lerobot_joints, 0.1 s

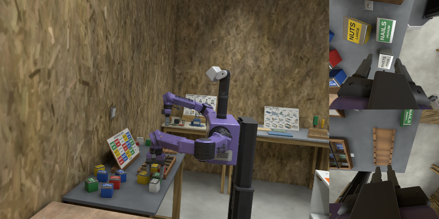R joints 151 82 47 109 -29 -132 67, 420 -414 222, 0 0 -100, 12 -99 0, 20. L joints 110 75 68 125 -55 -102 -21, 413 286 84, 0 -1 -100, -98 20 0, 65. Torso joints 741. Base. Camera 246 1720 682, 9 -98 -16, -99 -10 5
{"right_j1.pos": 151.3, "right_j2.pos": 82.1, "right_j3.pos": 46.9, "right_j4.pos": 109.4, "right_j5.pos": -29.1, "right_j6.pos": -131.6, "right_j7.pos": 67.0, "right_grip.pos": 21, "left_j1.pos": 109.7, "left_j2.pos": 74.7, "left_j3.pos": 68.4, "left_j4.pos": 124.6, "left_j5.pos": -55.4, "left_j6.pos": -102.0, "left_j7.pos": -21.0, "left_grip.pos": 69, "t1.pos": 740.7, "forward.pos": 0.0, "left.pos": 0.0, "turn_left.pos": 0.0}

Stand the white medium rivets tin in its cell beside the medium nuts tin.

{"right_j1.pos": 151.2, "right_j2.pos": 82.0, "right_j3.pos": 46.9, "right_j4.pos": 109.3, "right_j5.pos": -29.2, "right_j6.pos": -131.6, "right_j7.pos": 66.9, "right_grip.pos": 21, "left_j1.pos": 110.1, "left_j2.pos": 77.3, "left_j3.pos": 67.8, "left_j4.pos": 124.5, "left_j5.pos": -55.6, "left_j6.pos": -103.4, "left_j7.pos": -23.4, "left_grip.pos": 69, "t1.pos": 740.7, "forward.pos": 0.0, "left.pos": 0.0, "turn_left.pos": 0.0}
